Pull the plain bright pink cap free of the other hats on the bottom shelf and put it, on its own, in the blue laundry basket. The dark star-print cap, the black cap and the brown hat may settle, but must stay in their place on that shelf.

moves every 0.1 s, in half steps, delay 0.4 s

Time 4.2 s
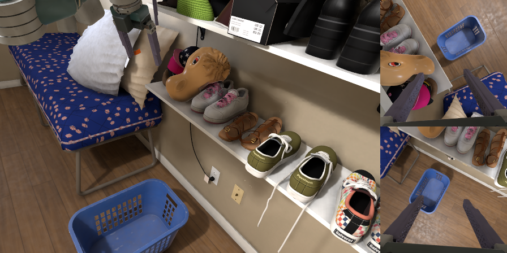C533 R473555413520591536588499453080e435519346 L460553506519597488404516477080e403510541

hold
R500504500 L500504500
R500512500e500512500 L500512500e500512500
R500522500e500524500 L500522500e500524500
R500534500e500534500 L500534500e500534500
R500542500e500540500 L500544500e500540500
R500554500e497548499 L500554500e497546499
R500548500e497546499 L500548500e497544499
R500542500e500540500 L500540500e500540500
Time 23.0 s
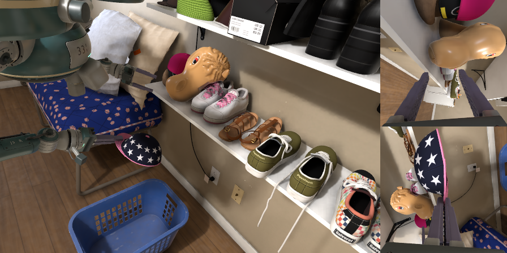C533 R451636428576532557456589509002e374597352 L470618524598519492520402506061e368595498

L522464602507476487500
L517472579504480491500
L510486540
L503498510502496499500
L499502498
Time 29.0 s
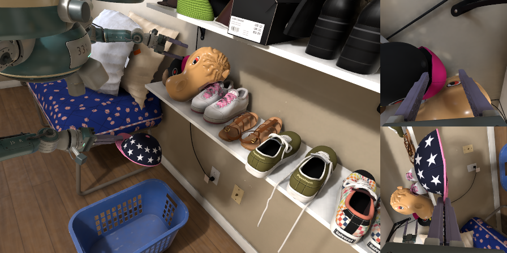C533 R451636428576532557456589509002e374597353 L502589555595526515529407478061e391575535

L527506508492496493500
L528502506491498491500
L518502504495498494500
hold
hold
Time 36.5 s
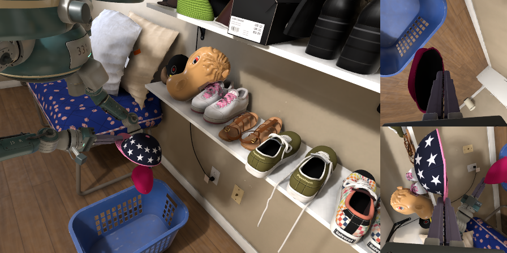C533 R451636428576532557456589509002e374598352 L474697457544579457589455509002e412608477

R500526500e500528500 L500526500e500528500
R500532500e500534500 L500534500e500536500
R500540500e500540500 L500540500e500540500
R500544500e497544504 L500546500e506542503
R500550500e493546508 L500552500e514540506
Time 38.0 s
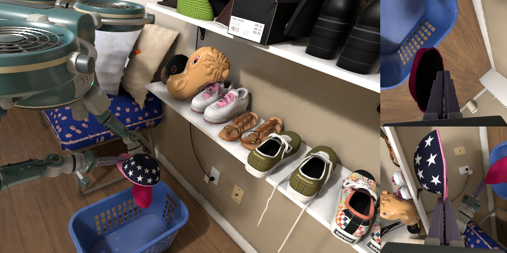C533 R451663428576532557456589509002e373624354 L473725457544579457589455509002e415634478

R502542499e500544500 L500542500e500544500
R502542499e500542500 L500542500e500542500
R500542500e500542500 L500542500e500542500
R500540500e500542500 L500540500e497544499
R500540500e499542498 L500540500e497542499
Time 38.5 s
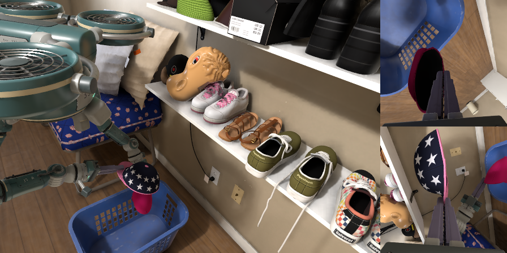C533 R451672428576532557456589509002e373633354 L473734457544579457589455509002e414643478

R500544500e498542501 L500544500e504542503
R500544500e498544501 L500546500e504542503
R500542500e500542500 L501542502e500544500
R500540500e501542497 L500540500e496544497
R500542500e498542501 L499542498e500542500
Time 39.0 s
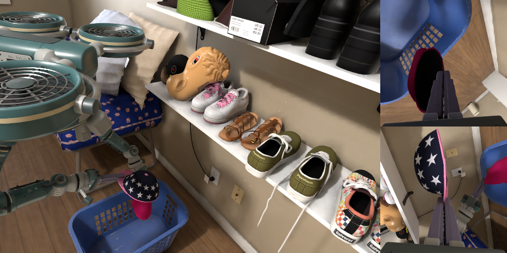C533 R451685428576532557456589509002e373646354 L473746457544579457589455509002e414656478

R500542500e498542501 L500542500e503542501
R500540500e500542500 L501542502e500542500
R501542502e500544500 L500542500e500544500
R500540500e500542500 L499542498e498542501
R500542500e498542501 L500542500e501542502
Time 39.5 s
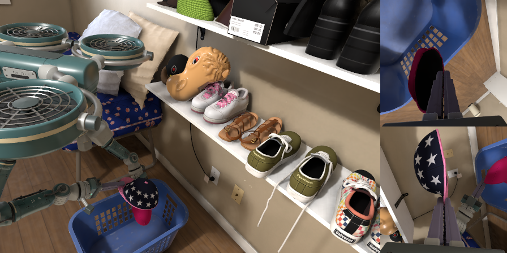C533 R451695428576532557456589509002e373655354 L473757457544579457589456509002e414665478

R500540500e500542500 L501540502e499542498
R500540500e500542500 L500540500e499542498
R502542499e500542500 L500542500e500542500
R502542499e500542500 L500542500e498542501
R500542500e500542500 L500542500e501542502
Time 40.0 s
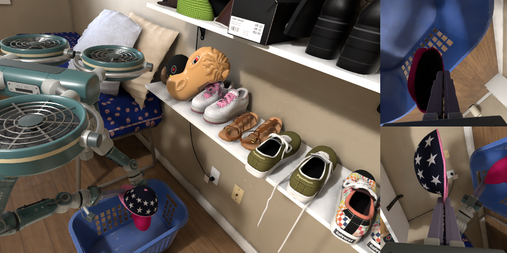C533 R451707428576532557456589509002e373669354 L473769457544579457589456509002e414678478

R500542500e498542501 L500542500e503542501
R500542500e498542501 L500542500e502542499
R500540500e498542501 L502542499e500542500
R500540500e502542499 L502542499e497544499
R500542500e502544499 L500542500e497544499
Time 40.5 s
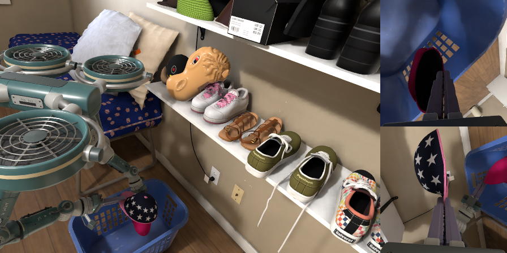C533 R451718428576532557456589509002e373680354 L473780457544579457589456509002e414689478

R501540502e502542499 L500540500e495544498
R500536500e504542495 L500536500e489544497
R500528500e506536490 L500528500e484542495
R500522500e503528494 L500522500e489532497
R502516499e502518499 L500516500e497518499
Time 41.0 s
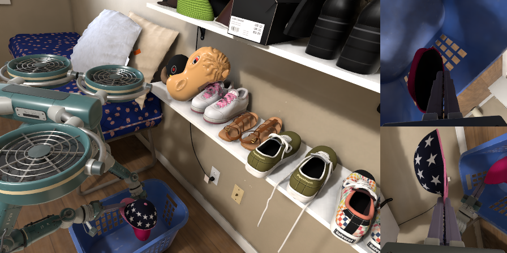C533 R451729428576532557456589509002e373691354 L473791457544579457589455509002e414701478

R501508502e498508501 L500510500e503508501
R501504502e499504503
Re498500501
hold
hold
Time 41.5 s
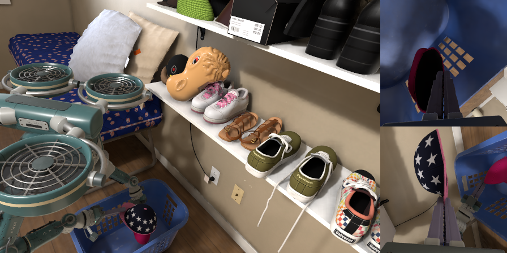C533 R451735428576532557456589509002e374697352 L473797457543579457589456509002e412708477

hold
R500504500 L500502500
R500514500e498514501 L500514500e500514500
R500530500e500532500 L500530500e500532500
R502544499e497544504 L500546500e505542502
R502554499e490548512 L500556500e517542507
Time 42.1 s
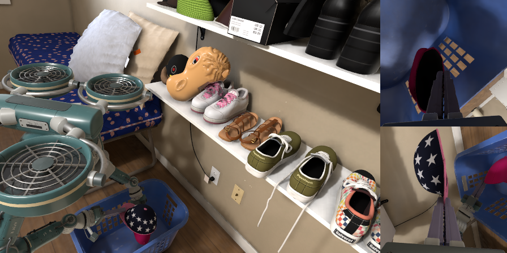C533 R451736428576532557456589509002e374697353 L473798457544579457589455509002e412708477

R500552500e493546508 L501552502e514542506
R498544501e498542501 L501544502e501542502
R500540500e501542497 L500540500e497544499
R502540499e502542499 L499540498e497542499
R500542500e500542500 L499542498e500542500
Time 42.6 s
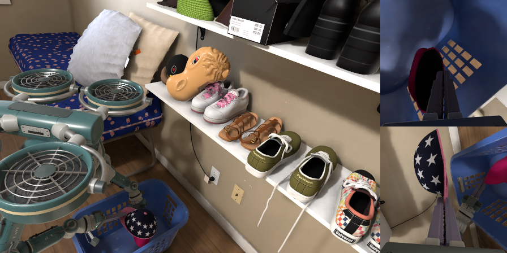C533 R451745428576532557456589509002e373705354 L473807457543579457589456509002e414715478

R500534500e503540494 L500536500e491544496
R500520500e508530489 L500520500e483536493
Re505512493 Le488518495
hold
hold
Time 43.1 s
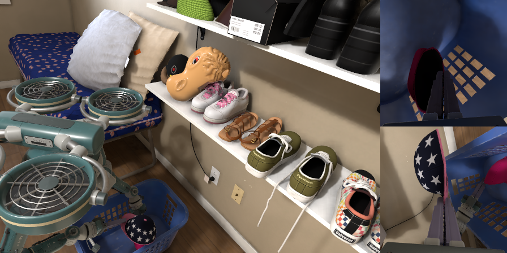C533 R451757428576532557456589509002e373719353 L473819457544579457589455508002e414729478

hold
L501502502500500500539
hold
hold
hold
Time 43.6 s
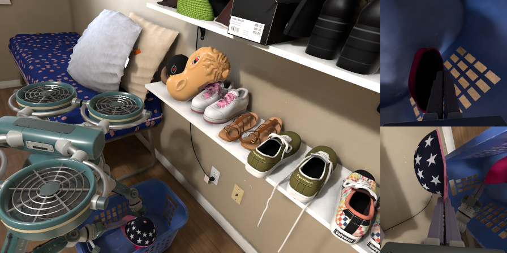C533 R451759428576532557456589509002e374720352 L473820457544579457589456509002e412731477

hold
hold
hold
hold
hold
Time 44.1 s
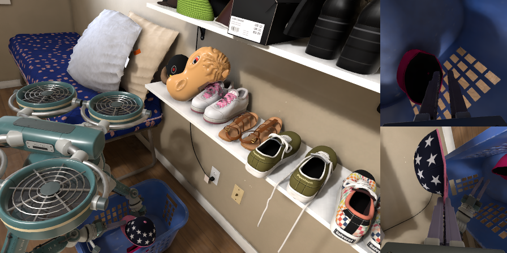C533 R451759428576532557456589509002e374720352 L473821457544579457589456509020e412731477

hold
hold
hold
hold
hold
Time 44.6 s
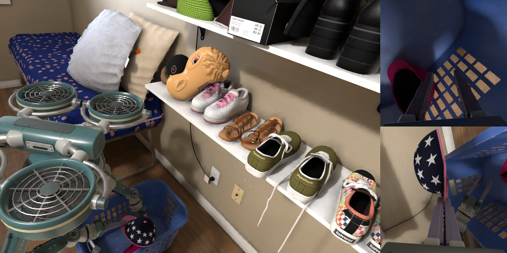C533 R451759428576532557456589509002e374720352 L473821457544579457589456509041e412731477

hold
hold
hold
hold
hold
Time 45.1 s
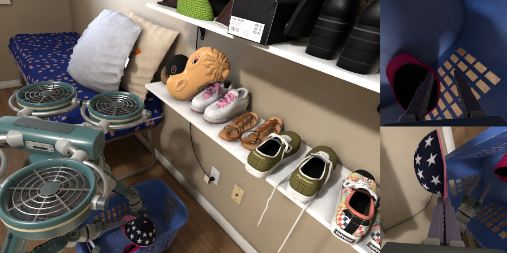C533 R451759428576532557456589509002e374720352 L473821457543579457589456509041e412731477

hold
R500498500 L500498500
R500492500e500494500 L500492500e497494499
R500484500e500486500 L500484500e500484500
R500478500e498478501 L500478500e503476501
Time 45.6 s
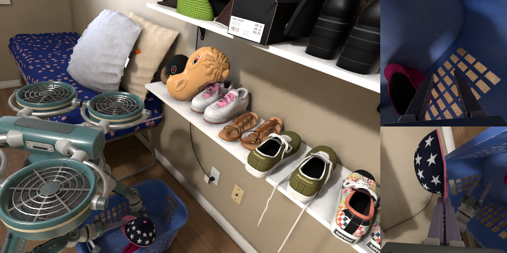C533 R451759428576532557456589509002e374720352 L473821457543579457589456509041e412731477

R501472502e499472503 L500472500e503470501
R501466502e499466503 L500466500e501464502
R500458500e498460501 L500460500e500460500
R500454500e501456497 L500454500e495458498
R500448500e505454493 L500448500e489458497
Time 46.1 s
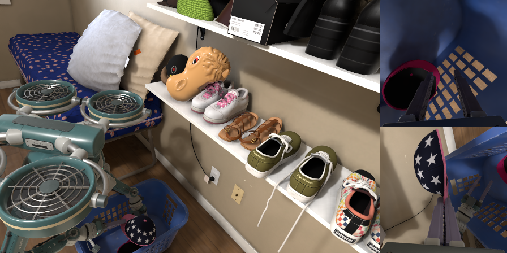C533 R451755428576532557456589509002e374716352 L473817457543579456589456508041e412726477

R502448499e505454493 L499448498e489458497
R502452499e501456497 L499452498e495458498
R500456500e498456501 L499456498e500456500
R501454502e498456501 L500456500e500456500
R501454502e498456501 L501456502e502456499
